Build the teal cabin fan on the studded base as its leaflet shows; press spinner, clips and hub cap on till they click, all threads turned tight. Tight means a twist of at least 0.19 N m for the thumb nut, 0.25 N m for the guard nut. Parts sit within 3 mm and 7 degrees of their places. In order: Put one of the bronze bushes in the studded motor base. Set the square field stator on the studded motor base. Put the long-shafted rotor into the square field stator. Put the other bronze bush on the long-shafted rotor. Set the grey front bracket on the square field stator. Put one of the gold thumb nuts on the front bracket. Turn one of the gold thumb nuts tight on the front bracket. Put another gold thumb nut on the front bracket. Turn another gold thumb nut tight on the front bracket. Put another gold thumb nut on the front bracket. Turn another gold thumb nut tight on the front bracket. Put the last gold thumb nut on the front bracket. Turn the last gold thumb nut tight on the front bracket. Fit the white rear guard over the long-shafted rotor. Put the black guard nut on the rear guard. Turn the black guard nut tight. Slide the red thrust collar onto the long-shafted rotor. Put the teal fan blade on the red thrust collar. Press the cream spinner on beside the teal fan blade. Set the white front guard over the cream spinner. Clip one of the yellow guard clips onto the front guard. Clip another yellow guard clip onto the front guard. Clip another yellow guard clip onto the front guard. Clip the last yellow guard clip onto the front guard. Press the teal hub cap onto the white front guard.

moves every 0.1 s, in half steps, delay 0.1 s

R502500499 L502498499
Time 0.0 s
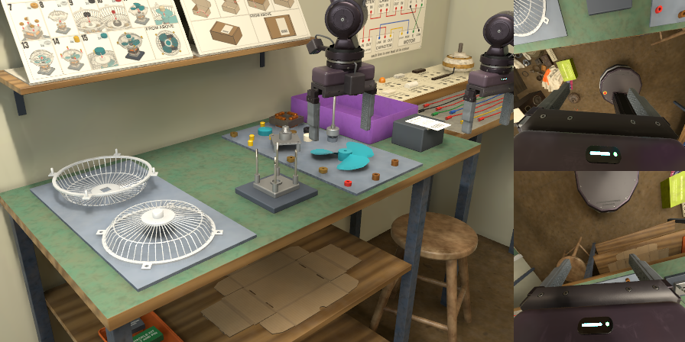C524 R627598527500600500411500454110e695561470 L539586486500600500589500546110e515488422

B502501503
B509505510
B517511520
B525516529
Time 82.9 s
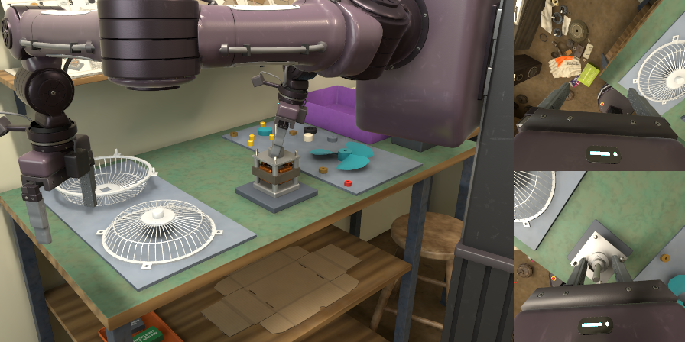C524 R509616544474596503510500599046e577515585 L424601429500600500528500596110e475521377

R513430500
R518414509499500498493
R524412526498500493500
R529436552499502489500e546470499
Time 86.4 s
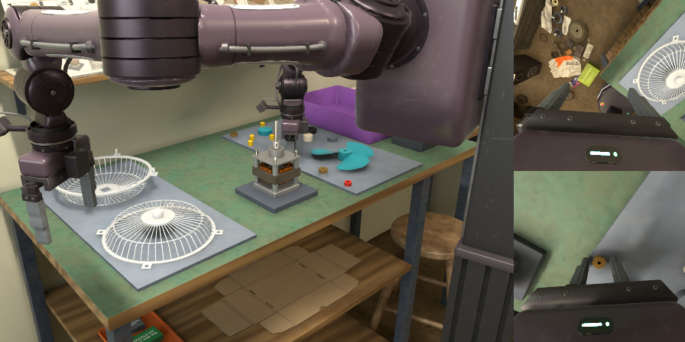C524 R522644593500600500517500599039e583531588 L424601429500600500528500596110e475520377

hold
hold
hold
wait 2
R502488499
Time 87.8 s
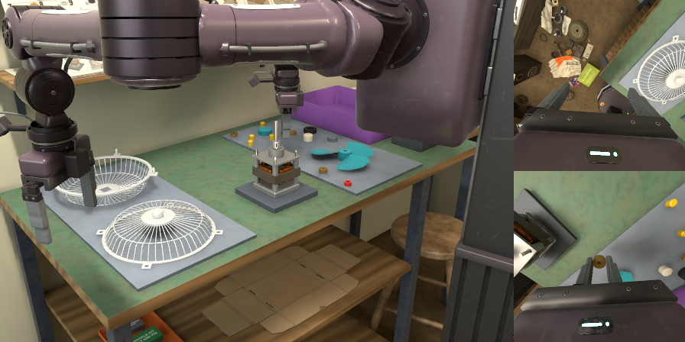C524 R516620583500600500490500600024e584519588 L424601429500600500528500596110e475520377

R468434437498466499500
R466442430500468500500e456462479
R464450425500468500500
R463466420500466500500
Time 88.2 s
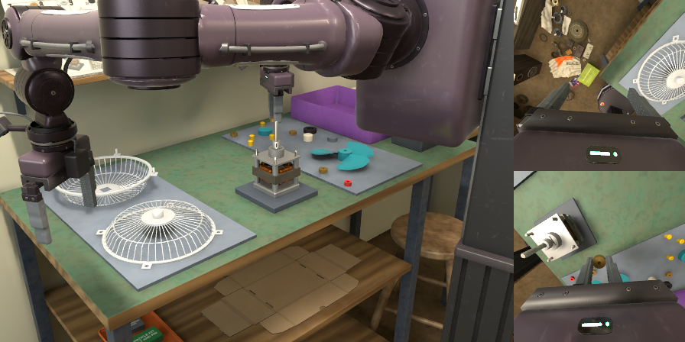C524 R509605569500600500465500594024e577511585 L424601429500600500528500596110e475521377

R464484417500466500500
R470508425498470499500
R478528441498476499500
R489532466499482502500
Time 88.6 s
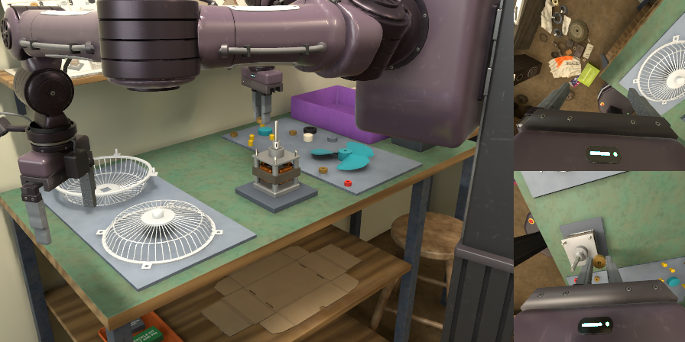C524 R500602552501600500443500582024e565508579 L424601429500600500528500596110e475521377

R500524487499490502500
R503512497499496502500
hold
hold
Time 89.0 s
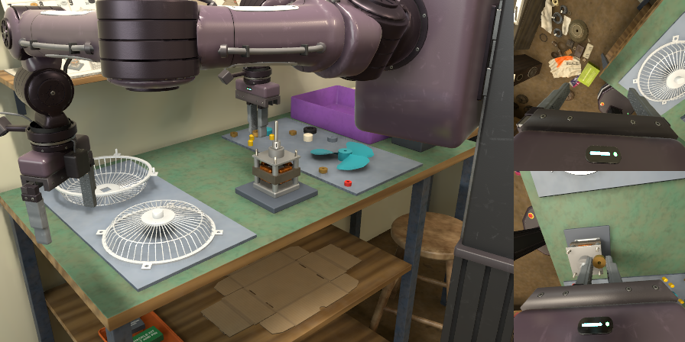C524 R498607547500600500435500576024e561511577 L424601429500600500528500596110e475521377

hold
R502506494
R499514489
R498516491
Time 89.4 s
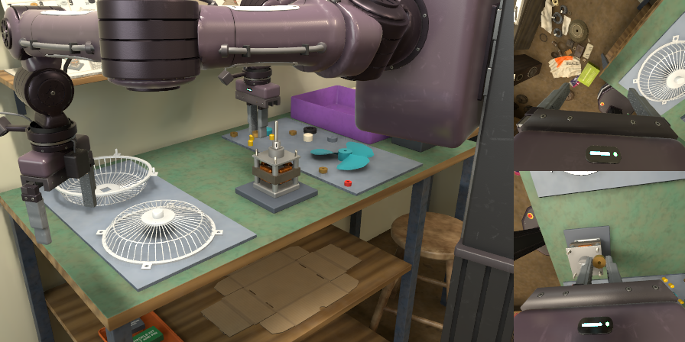C524 R498608546500600500435500576024e561511577 L424601429500600500528500596110e475521377

R502516494
R503514497
R502512501
R504512501
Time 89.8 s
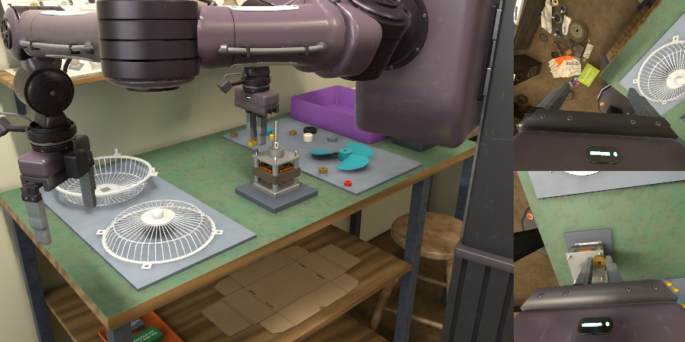C524 R498612545500600500435500576024e559513576 L424601429500600500528500596110e475521377

R504512501
R504512501
R502510501
R502506499
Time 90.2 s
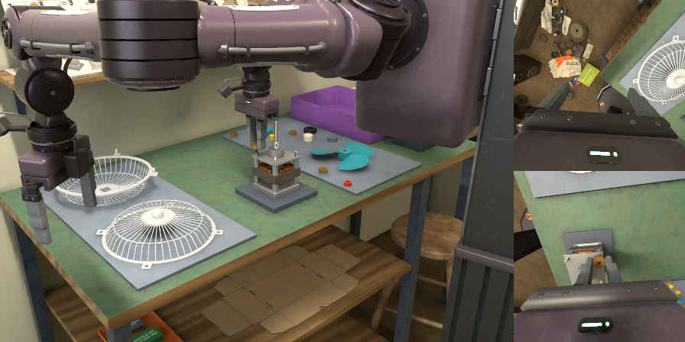C524 R498615545500600500435500576024e558515576 L424601429500600500528500596110e475521377

hold
hold
hold
R502502501
R502508501
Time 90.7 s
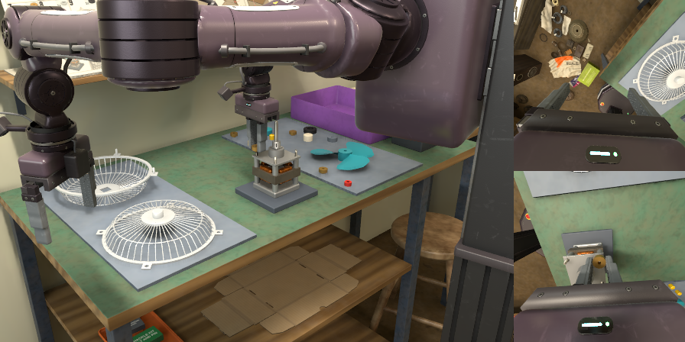C524 R498616545500600500435500576024e558515576 L424601429500600500528500596110e475521377

R502510501
R504508501
hold
hold
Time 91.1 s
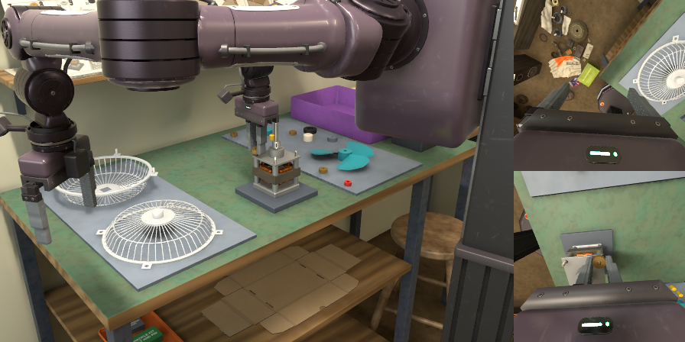C524 R498618545500600500435500576024e557516576 L424601429500600500528500596110e475521377

R502500501
hold
R502500501500508500500
R502500499500546500500
R502500499500586500500e499516502
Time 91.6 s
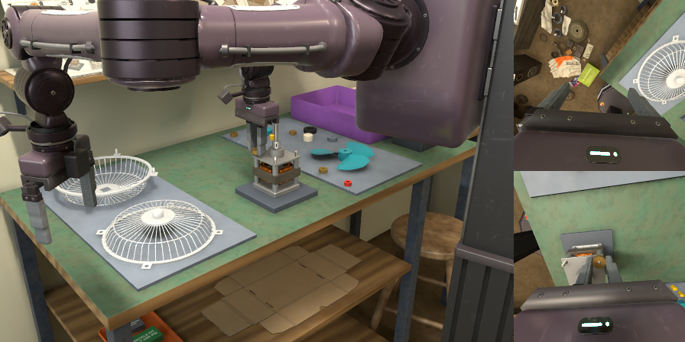C524 R498618545500600500437500578024e557517576 L424601429500600500528500596110e475521377

R502500499500602500500
R502500499500606500500
R502500499500608500500e499514502
R502500501500608500500e498500499
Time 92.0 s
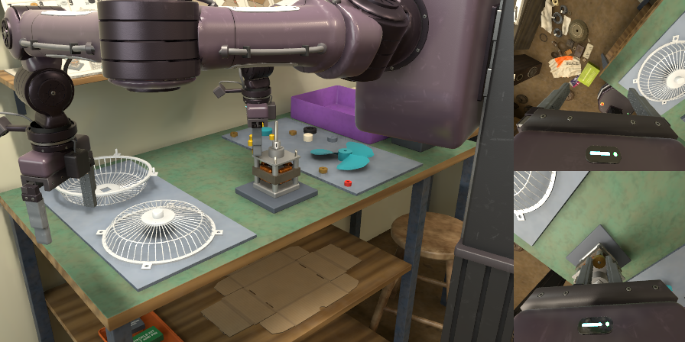C524 R498618545500600500505500600024e558521577 L424601429500600500528500596110e475521377

R502500501500606500500
R502500501500606500500e498500499
R502500501500608500500
R502500501500606500500e495500496
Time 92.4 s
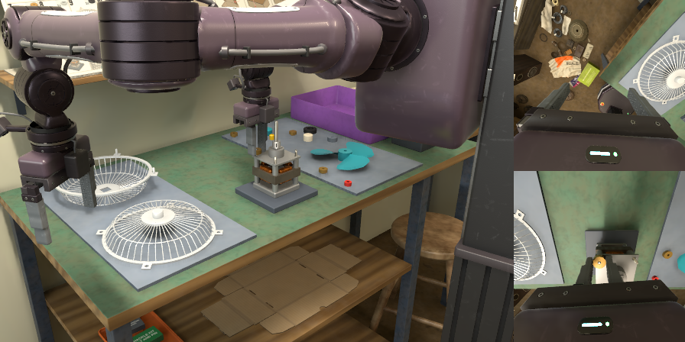C524 R498618544500600500577500564024e558522577 L424601429500600500528500596110e475521377

R502500501500606500500e495502496
R502500501500608500500e495494496
R502500501500608500500
R502500501500606500500e495502496
